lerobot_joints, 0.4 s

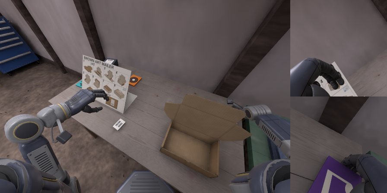R joints 85 69 -99 73 50 -44 46, 485 -569 11, 6 6 -100, 76 -65 0, 96, tips 15 -26 115, 21 114 119, 4 115 121, -12 115 117, -28 104 102. L joints 73 19 -40 135 70 -86 -24, 401 190 254, 47 -33 -82, -67 47 -57, 34, tips 14 -22 124, 23 -71 126, 7 -71 126, -10 -40 66, -22 -39 60. Torso joints 565. Base. Head 0 48. Camera 111 -1 624, 67 0 -74, 0 -100 0
{"right_j1.pos": 85.3, "right_j2.pos": 69.4, "right_j3.pos": -98.7, "right_j4.pos": 72.8, "right_j5.pos": 49.9, "right_j6.pos": -43.7, "right_j7.pos": 45.6, "right_grip.pos": 100, "right_thumb_x.pos": 15.4, "right_thumb_y.pos": -26.1, "right_thumb_z.pos": 115.4, "right_index_x.pos": 21.1, "right_index_y.pos": 114.2, "right_index_z.pos": 119.4, "right_middle_x.pos": 4.2, "right_middle_y.pos": 114.6, "right_middle_z.pos": 121.2, "right_ring_x.pos": -12.5, "right_ring_y.pos": 114.5, "right_ring_z.pos": 117.2, "right_little_x.pos": -28.0, "right_little_y.pos": 104.3, "right_little_z.pos": 102.3, "left_j1.pos": 73.2, "left_j2.pos": 19.0, "left_j3.pos": -39.9, "left_j4.pos": 134.8, "left_j5.pos": 70.0, "left_j6.pos": -86.2, "left_j7.pos": -24.2, "left_grip.pos": 35, "left_thumb_x.pos": 14.4, "left_thumb_y.pos": -22.4, "left_thumb_z.pos": 123.9, "left_index_x.pos": 23.2, "left_index_y.pos": -71.3, "left_index_z.pos": 125.6, "left_middle_x.pos": 6.6, "left_middle_y.pos": -71.3, "left_middle_z.pos": 125.6, "left_ring_x.pos": -9.6, "left_ring_y.pos": -40.1, "left_ring_z.pos": 65.7, "left_little_x.pos": -21.5, "left_little_y.pos": -39.0, "left_little_z.pos": 59.7, "t1.pos": 564.6, "forward.pos": 0.0, "left.pos": 0.0, "turn_left.pos": 0.0, "pan.pos": 0.0, "tilt.pos": 48.0}

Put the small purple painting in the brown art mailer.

{"right_j1.pos": 92.6, "right_j2.pos": 68.9, "right_j3.pos": -101.2, "right_j4.pos": 81.2, "right_j5.pos": 47.2, "right_j6.pos": -44.5, "right_j7.pos": 47.1, "right_grip.pos": 100, "right_thumb_x.pos": 13.4, "right_thumb_y.pos": -24.1, "right_thumb_z.pos": 116.2, "right_index_x.pos": 21.1, "right_index_y.pos": 107.1, "right_index_z.pos": 122.2, "right_middle_x.pos": 4.2, "right_middle_y.pos": 109.2, "right_middle_z.pos": 122.7, "right_ring_x.pos": -12.4, "right_ring_y.pos": 112.3, "right_ring_z.pos": 118.0, "right_little_x.pos": -28.2, "right_little_y.pos": 104.9, "right_little_z.pos": 101.9, "left_j1.pos": 73.0, "left_j2.pos": 19.5, "left_j3.pos": -39.8, "left_j4.pos": 134.8, "left_j5.pos": 70.0, "left_j6.pos": -86.1, "left_j7.pos": -23.7, "left_grip.pos": 35, "left_thumb_x.pos": 14.5, "left_thumb_y.pos": -22.5, "left_thumb_z.pos": 123.9, "left_index_x.pos": 23.2, "left_index_y.pos": -71.2, "left_index_z.pos": 125.6, "left_middle_x.pos": 6.6, "left_middle_y.pos": -71.2, "left_middle_z.pos": 125.6, "left_ring_x.pos": -9.7, "left_ring_y.pos": -40.5, "left_ring_z.pos": 65.9, "left_little_x.pos": -21.4, "left_little_y.pos": -39.1, "left_little_z.pos": 59.7, "t1.pos": 563.1, "forward.pos": 0.0, "left.pos": 0.1, "turn_left.pos": 0.0, "pan.pos": -0.1, "tilt.pos": 48.0}
